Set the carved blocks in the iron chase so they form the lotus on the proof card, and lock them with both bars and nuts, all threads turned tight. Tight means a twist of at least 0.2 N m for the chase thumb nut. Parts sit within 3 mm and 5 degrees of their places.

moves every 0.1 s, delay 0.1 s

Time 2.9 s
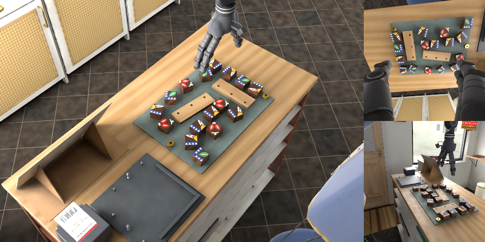C552 R535729502500600500425500434152t500408677i515590678m485590678e640619530

R500499498
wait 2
R500499499e498500502
Re497499503
Re497498504
Re497498505
Re496497505
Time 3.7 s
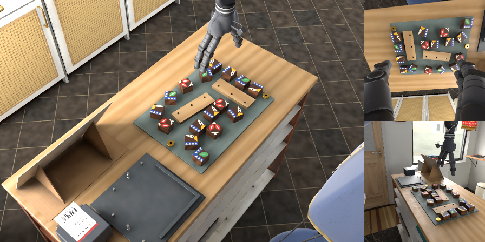C552 R535729502501600500425500434152t500408677i515590678m485590678e639618530

R500500498e496496505
Re496495505
Re496495506
Re495494507
Re495494507
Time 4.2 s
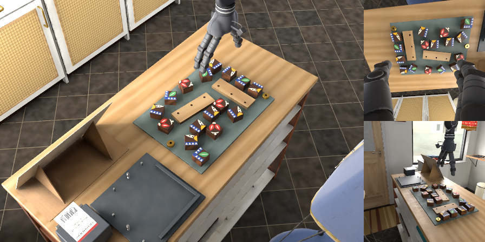C552 R535729502501600499425500434152t500408677i515590678m485590678e637615532

Re495493507
Re494493507
Re494492507
Re494493507
R500499499e494493507
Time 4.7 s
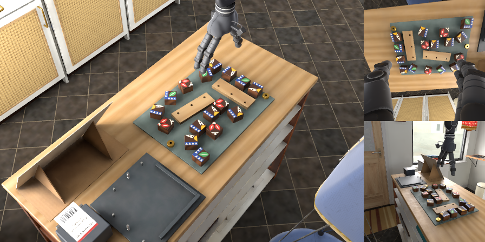C552 R535729502501600499425500434152t500408677i515590678m485590678e635610535

Re494493506
Re494493506
Re494494506
Re494494506
Re494493505
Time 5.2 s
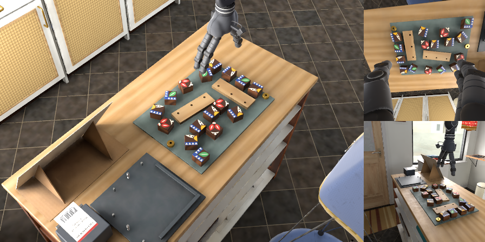C552 R535729502501600499425500434152t500408677i515590678m485590678e632605538

Re494493505
Re494494505
Re494494505
Re494494505
Re494494505
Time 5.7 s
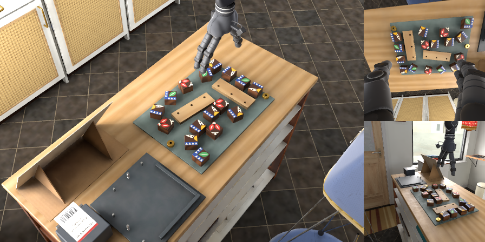C552 R535729502501600499425500434152t500408677i515590678m485590678e629600540

Re494494505
Re494493504
Re494494504
Re495495504
Re496496503
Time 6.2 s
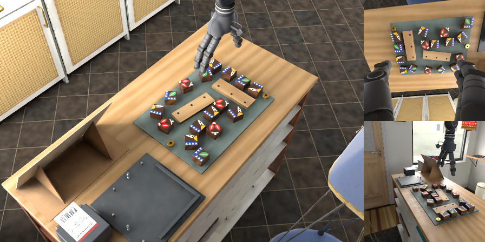C552 R535729502501600499425500434152t500408677i515590678m485590678e625596542

R500498499e496497503
Re497498503
hold
Re498500501
R500498498
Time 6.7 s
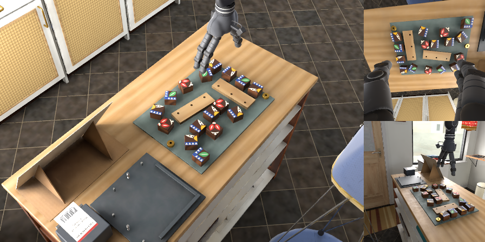C552 R535729502501600499425500434152t500408677i515590678m485590678e623593543

Re498499501
hold
hold
hold
hold
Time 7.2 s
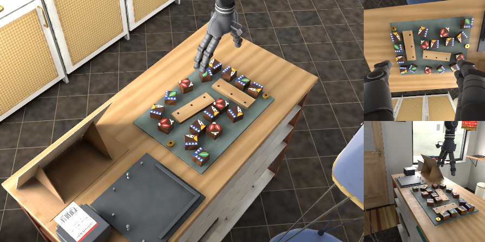C552 R535729502501600499425500434152t500408677i515590678m485590678e623592543

hold
R501498500 B500500501
R503498501 B500501502
R505499503500501500500 B500501504
R507499504500502500500 B501501506
R509499506 B501502508
R510499507501502500500 B500502509
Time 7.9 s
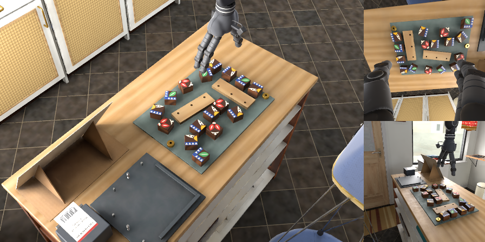C552 R536729503500600499424500435152t500408677i515590678m485590678e623592544

R512499508501502500500 B500503511
R515498509500503500500 B501503513
R515498511500503500500 B501503514
R517499514500503499500e517499509 B501504515
R518499514500503499500e518499509 B501504516
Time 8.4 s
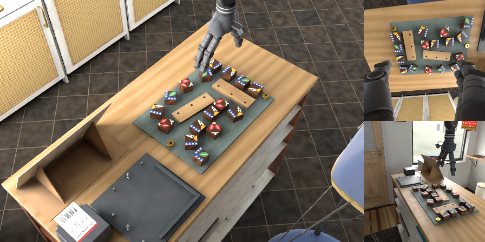C552 R536729502500600500424500435152t500408677i515590678m485590678e622593546

R519498515500504500500e522500511 B501504517
R521498516500504500500 B501505519
R523498518500504500500 B502505520
R524499518501504500500 B502505521
R524499519501504500500 B501505522
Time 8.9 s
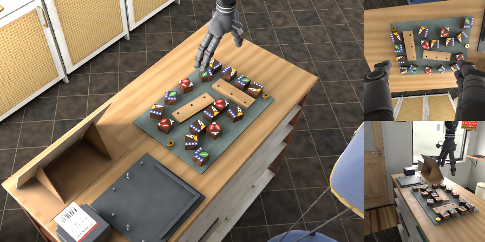C552 R536729503500600499424500435152t500408677i515590678m485590678e621592549

R525499519500505499500e527500512 B501506522
R526498520500505499500 B502506523
R527498520500505499500 B502506524
R527499521500505500500 B501506524
R528499522500505500500e534502514 B501506524
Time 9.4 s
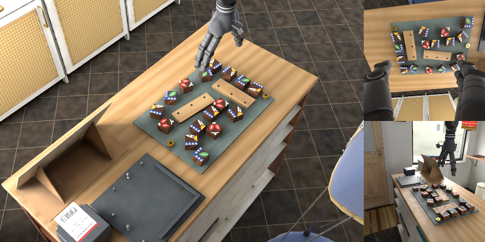C552 R536729503500600499424500435152t500408677i515590678m485590678e619593552

R529498521501505500500 B502506525
R528498521501505499500 B502506525
R527499521500505499500 B501506524
R527499521500505500500e535504513 B501506524
R529499521500505500500 B502506525
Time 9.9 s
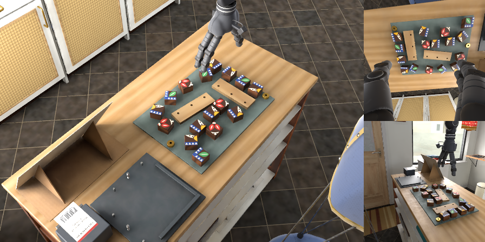C552 R536729503500600499424500435152t500408677i515590678m485590678e618594555

R528498520501505499500 B502505524
R527499521501505499500 B501505523
R526499520500504500500e533505511 B501506523
R525498519500504500500 B502506522
R524498517501504500500 B502505521
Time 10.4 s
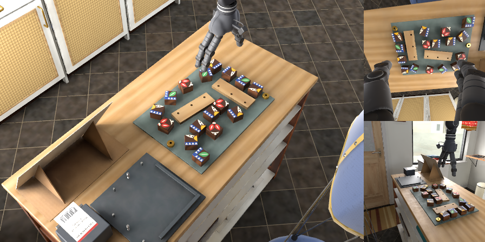C552 R537729504500600499424500435152t500408677i515590678m485590678e618596557

R523499517501504499500 B501505520
R522499517500504499500 B501505520
R521498515500504500500 B501504518
R520499514500504500500e528506508 B501504517
R518499513500503500500 B501504516
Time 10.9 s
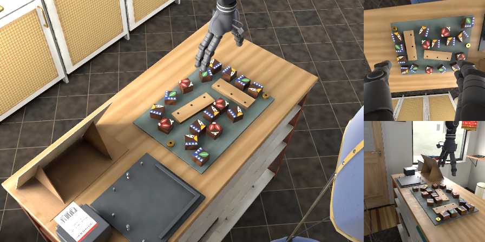C552 R536729504500600499424500435152t500408677i515590678m485590678e619600559

R516498511501503499500 B501504514
R515499510501503499500 B501503513
R513499509 B501503512
R511499508500502500500 B501502510
R510498506 B500502508
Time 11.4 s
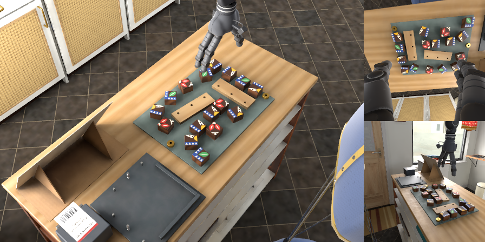C552 R536729503500600500424500435152t500408677i515590678m485590678e619602559

R508498505 B500502506
R506498503501501500500 B500501505
R504499501 B500500503
hold
hold
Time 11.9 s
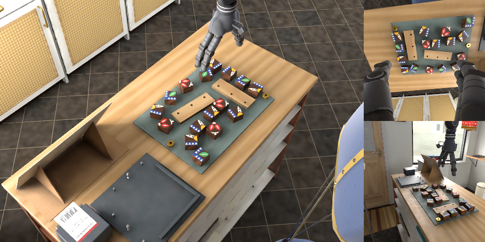C552 R536729504500600500424500435152t500408677i515590678m485590678e620604560

hold
R505505502t500501500i500499500m500499500
R511514506500499501500t500510500i500490500m500490500e515524508
R518525512500498501500t500512500i500488500m500488500e524536512
R524534517500498500500t500511499i500489499m500489499
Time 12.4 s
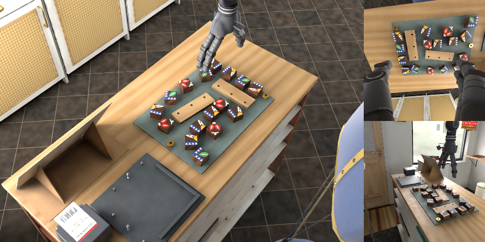C552 R539732505500600500424500435152t500411677i515587679m485587679e622608561

R527540520500498500500t500508499i500490499m500490499
R530544521501497500500t500506500i500489500m500489500
R532545521501497501500t500506500i500488500m500488500e536530506
R531545521500497501500t500506500i500488500m500488500e535528504
R531545522500497500500t500507500i500488500m500488500e534529503
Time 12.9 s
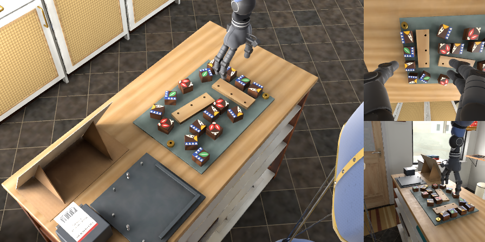C552 R553754516500600500428500431119t500426677i515568678m485568678e637625566

R529543521501497500500t500508500i500488500m500488500e530524502
R521535515t500509500i500488500m500488500e522521501
R511524507t500509500i500488500m500488500e515519501
R505514501t500509500i500488500m500488500e507516500
R502505500t500509500i500488500m500488500
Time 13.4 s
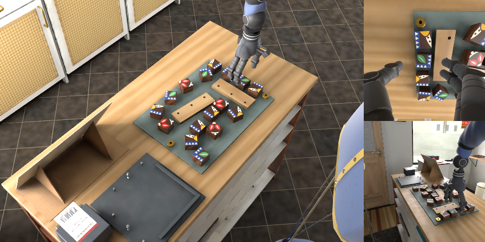C552 R565775526501600500430500428088t500439677i515549678m485549678e649637567

R500500499t500510500i500495500m500495500
Rt500511500i500495500m500495500
Rt500512500
Rt500503500i500499500m500499500
Rt500509498i500491498m500491498
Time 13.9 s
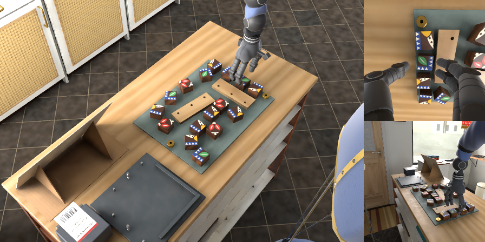C552 R566777526500600500430500428061t500454677i515538678m485538678e650639567

Rt500505500i500499500m500499500
Rt500511498i500493499m500493499
R501497497t500501501i500503501m500503501
hold
hold
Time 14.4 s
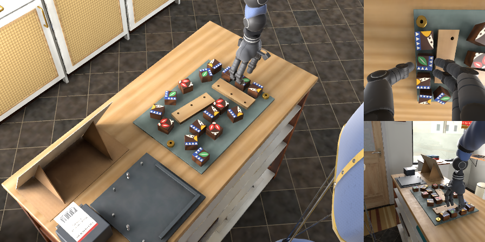C552 R566777526500600500430500428046t500464676i515533677m485533677e650639567

hold
Ri500501500m500501500
R500501499
R499508498e500507501
R498514498e498513501
R499516498e499515500
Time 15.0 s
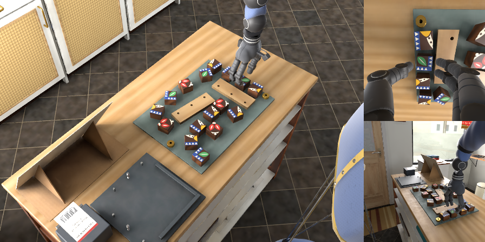C552 R565779526500600500430500428052t500462677i515537678m485537678e649640567

R500513499500499501500e503512501
Re504505501
R501500499
hold
Rt500505500i500495500m500495500
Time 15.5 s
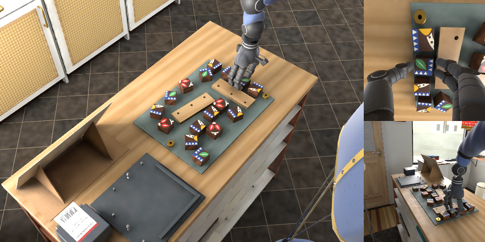C552 R565784526500600500431500428052t500462677i515537678m485537678e648644567

hold
Rt500505500i500495500m500495500
Ri500499500m500499500
Rt500511497i500492498m500492498
Rt500521493i500484496m500484496
Rt500524491i500481494m500481494
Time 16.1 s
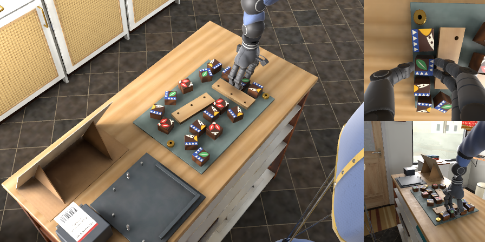C552 R565784526500600500431500428042t500468677i515532678m485532678e648644567

Rt500521493i500483495m500483495
Rt500519494i500484496m500484496
Rt500518494i500485496m500485496
Rt500517495i500486496m500486496
R501495498t500516496i500487497m500487497
R501487498t500515496
R500477498
R499468497500499500500t500514496i500488497m500488497
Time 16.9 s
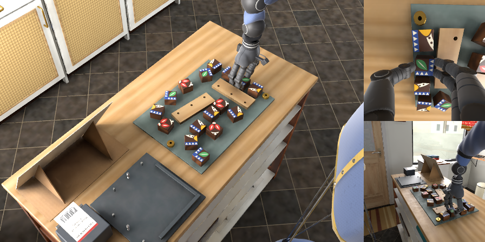C552 R565783526500600500431500428039t500469676i515531678m485531678e650644567

R498467492500495499500i500489497m500489497
R493477482500488499500t500513496e492501501
R486489470500480499500
R482497461501473499500i500490498
R479498455501468500500
